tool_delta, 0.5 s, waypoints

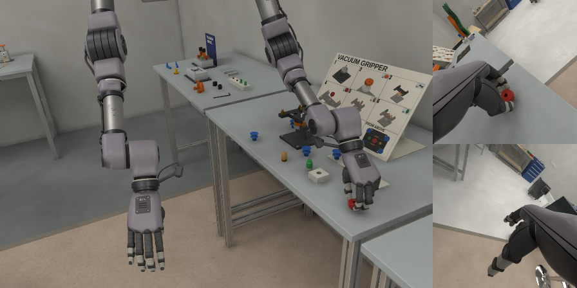R -187 597 647, 0 100 0, 6 0 -100, 96, tips 15 -12 123, 26 105 124, 5 106 125, -16 106 122, -40 102 103. L 325 616 797, 0 100 0, -23 0 97, 28, tips 15 -26 125, 22 -69 126, 5 -68 126, -11 -40 66, -27 -38 59. Base. Camera 640, -4 46 89, 100 8 0

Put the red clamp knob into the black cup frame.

R500500500 L500500502500500500481t501488497i500506498m500505498r500500497l500500498 B500500500
